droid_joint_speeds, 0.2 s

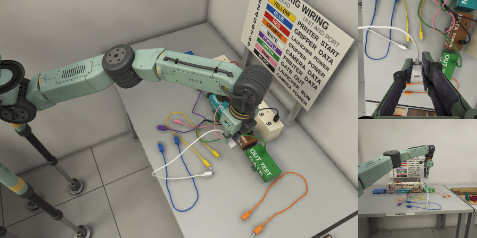R joints 8 108 91 41 -100 -108 23, 801 -313 211, -2 8 -100, 96 28 1, 17. Torso joints 593. Base. Camera 523 -655 896, 19 54 -82, 94 -33 0

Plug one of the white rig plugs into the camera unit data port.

[-0.01, 0.09, 0.32, 0.05, 0.21, -0.03, 1.81, 1.00, -0.001, 0.000, 0.000, 0.00]
